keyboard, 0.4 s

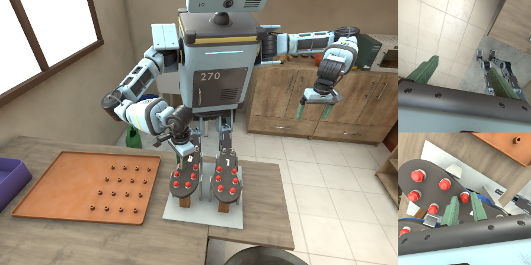R -62 612 583, -2 100 1, -57 -2 82, 25. L 489 520 779, 0 100 1, -100 0 0, 100. Base. Camera 768, 1 62 78, 100 -1 0

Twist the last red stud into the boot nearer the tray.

R> a5 r59 w24
